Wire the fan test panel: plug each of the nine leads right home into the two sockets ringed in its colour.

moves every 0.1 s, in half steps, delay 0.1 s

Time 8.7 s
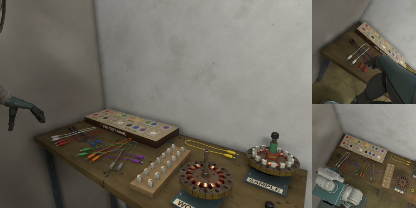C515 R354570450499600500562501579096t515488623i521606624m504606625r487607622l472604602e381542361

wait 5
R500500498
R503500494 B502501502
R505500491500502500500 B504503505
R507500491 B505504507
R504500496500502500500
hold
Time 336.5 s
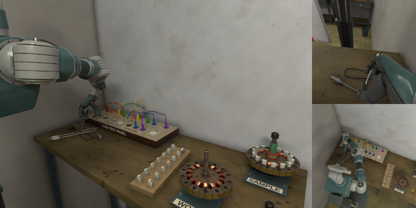C515 R406583499530587460420500440012t517528606i518566608m506543575r490540566l479539560e430512464

hold
hold
R500480496
R505462492500502500500e530480499
R523452476500506500500e576470490
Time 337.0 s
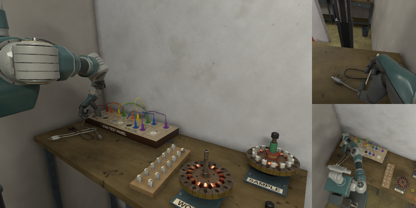C515 R407580499530587460420500440012t517528606i518566608m506543575r490540566l479539560e433509465

R541456458500510500500e607472480
R552482448500512502500e614496467
R552516446500512502500e597522465
R535546462500510500500e555534474
R514558481e511536493
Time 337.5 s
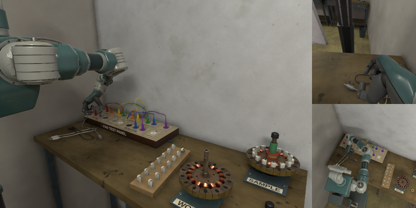C515 R418576488526587458415500447012t517528606i518566608m506543575r490540566l479539560e458508457

R501564494498502500500e486542500
R496562498e477540503
R498554498
R498544498
R498526498
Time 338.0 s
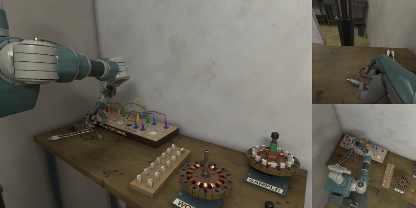C515 R419592487525586456414499449012t517528606i518566608m506543575r490540566l479539560e454518457

hold
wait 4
R498498498
hold
hold
hold
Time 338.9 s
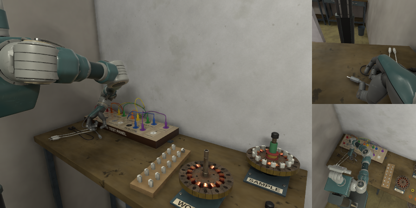C515 R419594487525587457414500449012t517528606i518566608m506543575r490540566l479539560e454518457

R508508487
R515518474498500498500
R518526468
R513528473498502500500
R508526485
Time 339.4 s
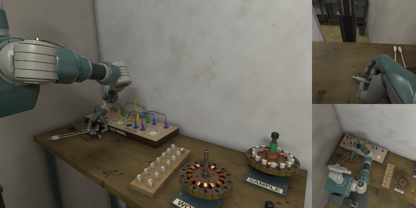C515 R422599481526586456414500449012t517528606i518566608m506543575r490540566l479539560e459521454

R501520494
R498514498
R498510500
R498506500
R498504498
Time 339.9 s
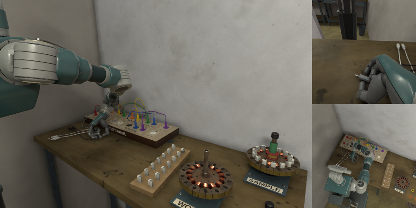C515 R423603481525586455414499449012t518528606i518566608m506543574r490540566l479539560e458523454

hold
Rt499500500
hold
Rt499503500i500497500
R498502500t499505500i500495500
hold
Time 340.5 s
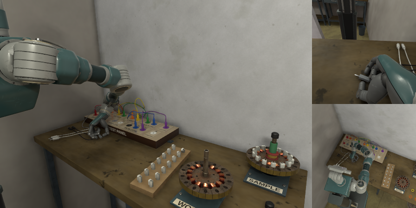C515 R423603481525586455414499449009t518530606i518564608m506543574r490540566l479539560e458523454

Ri501495500
Ri501495500
Rt500502500i501495500
Ri500495500
Rt500499500i500499500
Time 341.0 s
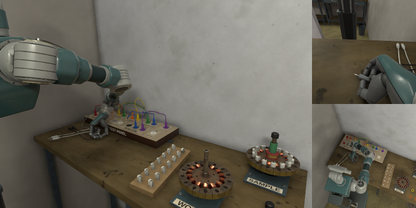C515 R423603481525586455414499450003t518533606i519558608m506543574r490540566l479539560e458523454

Rt500502499i500497498m500500499r500500499l500500499
Rt500504498i501496498m500500497r500500497l500500497
hold
R496500498m500500497r500500497
R496494498m500500497r500500497l501501498
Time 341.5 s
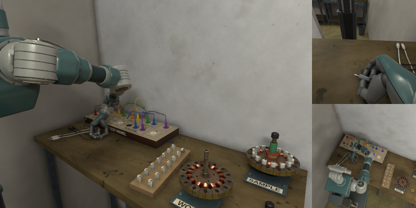C515 R423603481525586455414499450002t518534606i519557608m506543571r490540563l479539557e458523454

R498486498
R498482500t500501500i500497499m500500497r500500497l500501498e502484504
R498480500r500501498l500501498
R498476500l500500499
R498474498r500501500
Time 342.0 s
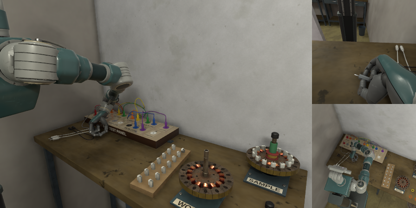C515 R423598481526586455414499449002t518534606i518558608m506543567r490541559l479541554e459520454

R498474498
R498478498
R498486498
R498494500
hold
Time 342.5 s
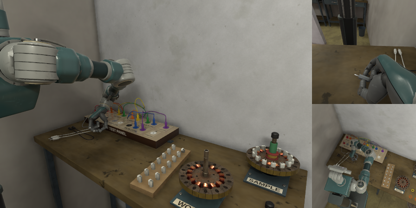C515 R423594481526586455414499449002t518533607i518557608m506543567r490541560l479540554e461517454

hold
R496482500t500503498m500500501l500500501
R498460500502500498500t500504497i501495497m500501499r500501499l500500499
R500438502510504499500m500501498r500501498l500501498e529448491
R502424504516508500500t500505498i501494497m500500497e542438483
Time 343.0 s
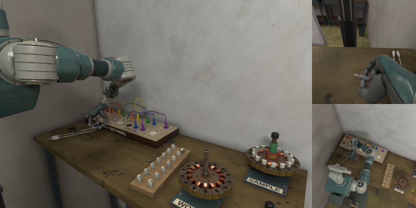C515 R423586481525587458413501450002t518534606i518557608m506544566r490542559l478541553e465511453

R503414508524512501500i501493497m500500497r500501498l500501498e549430475
R505418511530516501500i501494497m500501498r499501498
R506432515534516502500m500501498
R506454517534516502500
R506476521532516500500e534464466
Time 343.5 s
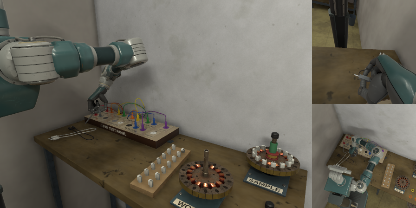C515 R425568486521596480408512464002t517534606i518557608m506545563r490543556l478542551e478495444

R506490521532516500500
R505498523532516502500
R507498523534516502500
R508500521534516502500
R508498521534516502500
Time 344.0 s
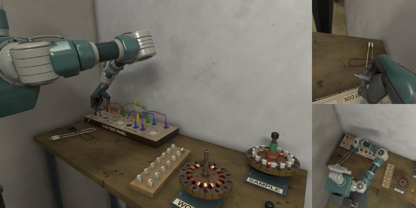C515 R427567493519598506403520484002t517534606i518557608m506545563r490543556l478542551e486491435

R508498521534516500500e521488470
R507500523534516500500e519486472
R505500523534514500500e517488474
R506498521534514500500e515488476
R508500521534516500500e510488481
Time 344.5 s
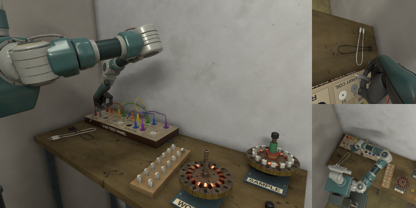C515 R430566500522592533403522505002t517534606i518557608m506545563r490543556l478542551e491487427

R508498521534516500500e510486481
R506500521534516502500e510492483
R506500521534514502500
R503500523534514500500
R505500523534516500500
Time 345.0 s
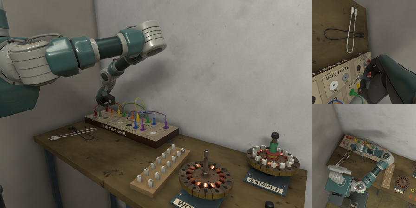C515 R433566507528578556405517525002t517534606i518557608m506545563r490543556l478542551e494489423

R505498523534516500500i501494497
R507498523536516500500t501507497i502493497
R507498523536516500500t501508496i502492496
R505500523534516498500t501509496i502491495
R503506523534516498500t501510495i501490494
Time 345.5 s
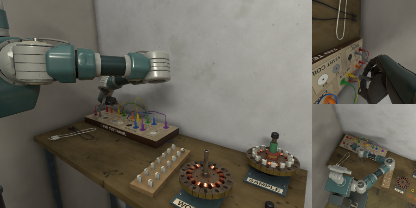C515 R436565514538558572410507543001t517534606i520557608m506545563r490543556l478542551e497514416

R504518521534516498500t502511495i501489494
R503536512527512497500e482586480
R499550506518508498500e480572482
R498548502512506499500t502509496i501491495r500501499l500500499e481556486
R496540500508502499500t502506498i500494497
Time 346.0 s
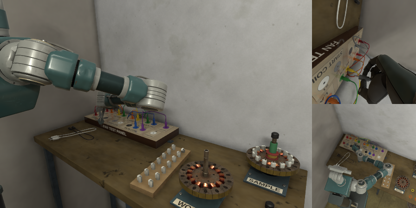C515 R437575517547543577415498553001t517534606i520556608m506545563r490543556l478542551e493534411

R498522500t501505498i499495497
hold
hold
hold
hold
R494510499498502504500
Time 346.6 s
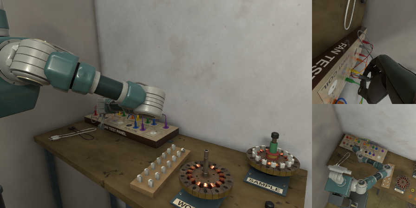C515 R438578517547541578415497552002t518534606i518557608m506545563r490543556l478542551e492537410

R494520501495502508500
R494526501493500509500
R494528501493500507500
R496522500497500506500
R496516500
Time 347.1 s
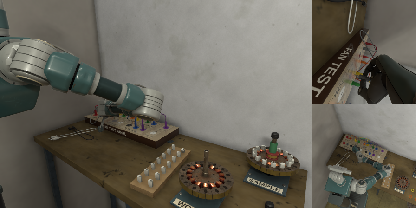C515 R437584518544548576416494553002t518534606i518557608m506545563r490543556l478542551e490540411

R498512500498500502500
R496510500496500502500
R498508498494500503500
R496506498491500505500
Ri501493497
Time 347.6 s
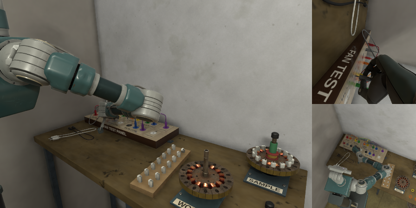C515 R436587517543552574416493553002t517534606i518557608m506545563r490543556l478542551e490540411

R498504498t501507497i501492496
Rt502508496i502491495
Rt502509496i502490495
Rt502513494i502487493m500500501r500500501l501500501
R498506496t503520488i504481487r500499501
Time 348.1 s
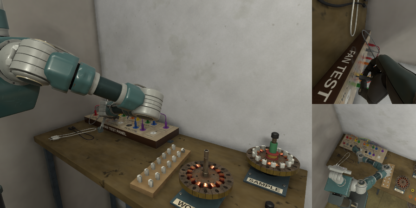C515 R436587517542553573416493553001t517535606i520556608m506545563r490543556l478542551e490539412

R501512494t504524484i504477482
R503516494t505524483i502476481
R503518494m500500499r500500499
R503520494t506524484
R503524494r500501499
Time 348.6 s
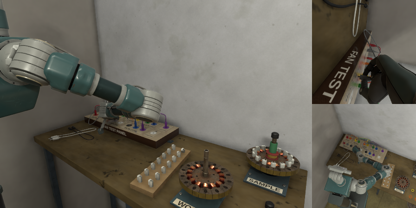C515 R437589517542553574416493553000t515536605i518557608m506545563r490543556l478542551e490541410

R503526494
R503526494
R503522492
R503520492
R501514494
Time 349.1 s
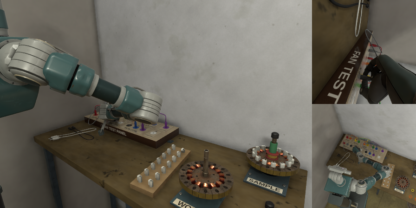C515 R437590517542552574416492553000t514536605i518557608m506545563r490543556l478542551e489542410

R499508494
R498502496
R498496496
hold
R498500496
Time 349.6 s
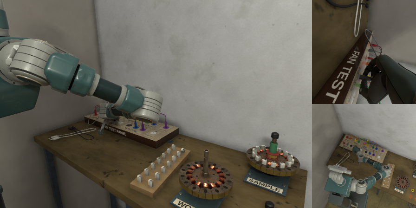C515 R437590517542553573416493553000t516536606i519557608m506545563r490543556l478542551e490541411

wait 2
Rt505522485i505478484m500500501r500500501
Rt503512493i502489492m500499505r500500503l500500501
Rt502498499i500503498m500498508r500496506l501498505
Rt502493502i499508500m500500506r500497508l501498507
Rt502491502i499508500m500500504r500498508
Rt501493501i499507500m500500502r500500506l500499504
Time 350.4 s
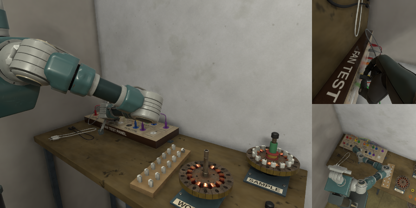C515 R437590517542553573416493554006t517532606i518562608m507544570r490540563l479540557e490541410

Rt500498500i500502500m500500504r500500502
Rt500501499i500499500r500500501
R496498500
hold
R494496495m499500501r500500499
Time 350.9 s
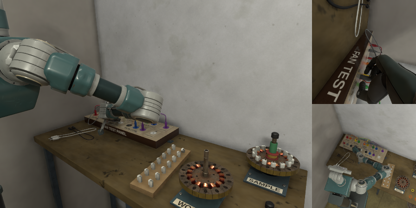C515 R437590517542553573416493554011t518529606i517565608m507544574r490540567l479539560e490541410

R489494487e506492499
R484486478498500500500e508488497
R483472472496500502500e512478497
R485450476491500505500
R488428485489498507500
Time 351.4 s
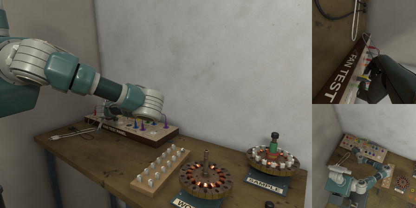C515 R434585512542555572416494554010t518529606i517565608m506544574r490540566l479539560e492536410

R491426491487498507500
R495440493489500505500
R494462495494500503500
R496484498
hold
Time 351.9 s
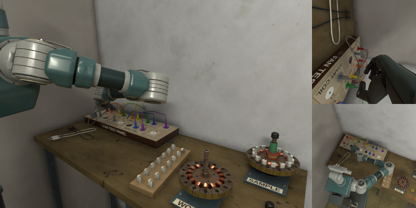C515 R432571510538563568415494553010t518529606i517565608m506544574r490540566l479539560e496525413

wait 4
R496500500
hold
hold
hold
R494498499498504504500t499494501i499506500
R490498499497508508500t499489501i499511500
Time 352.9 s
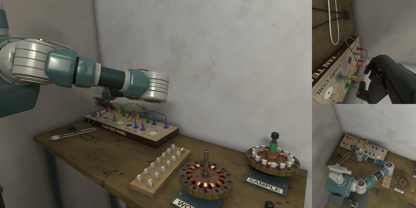C515 R432571510538563568416494553010t518529606i517565608m506544574r490540566l479539560e496525413

R484498500496514514500t498487504i498515505
R478498500494520519500t497485510i499513509
R474498499493524523500t498489509i499508508m501500500
R472500499495524524500t498493506i499505505e482526516
R472498499497524526500
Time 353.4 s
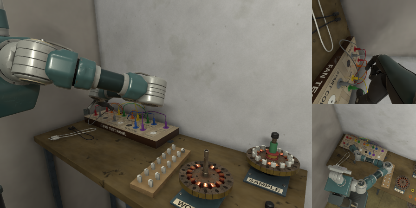C515 R428571510537573558428483567039t515510616i515584617m506544574r490540566l479539560e492531416

R472498499497526526500t500499501
R472498499497526526500t501500500
R468500498497524526500
R468500498497524528500
R468500498497526528500
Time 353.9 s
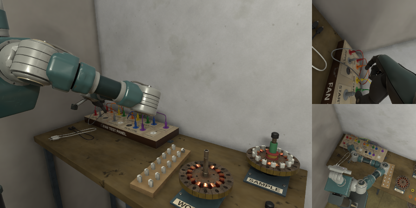C515 R420571509530583548451471582041t515508617i515585618m507544574r490540566l479539560e485541419

R466498498497526526500
R466498498497526526500
R466500500497524526500
R464500500497524526500e464528514
R464500498495526526500e462526516
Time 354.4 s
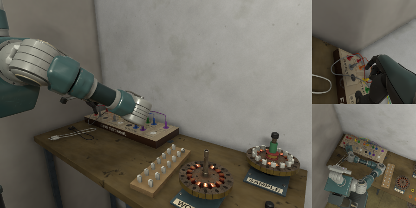C515 R411572509518590539480464591041t515508617i515585618m507544574r490540566l479539560e476550423

R464498498495526526500
R464500498497526526500
R464500498497524526500
R464500498497524526500
R464502498497526526500
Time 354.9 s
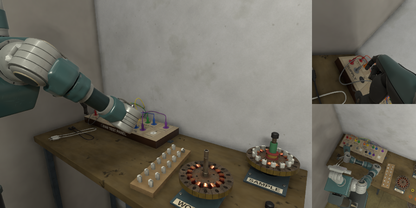C515 R402572508504594533510467594041t515508617i515585618m507544574r490540566l479539560e464558426

R464508498495526526500
R464512500495524526500
R464520498497524526500e458526497
R466528498497526526500
R464536498497526528500
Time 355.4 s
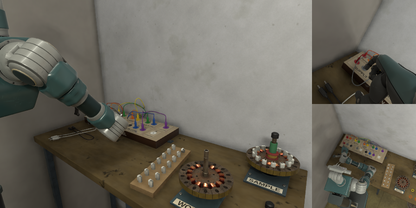C515 R392576508488594531539476589041t515508617i515585618m507544574r490540566l479539560e451566425

R464542498497524528500
R464546498497524526500
R466548498497524526500
R470546497499524524500e462522478
R476544497500522522500
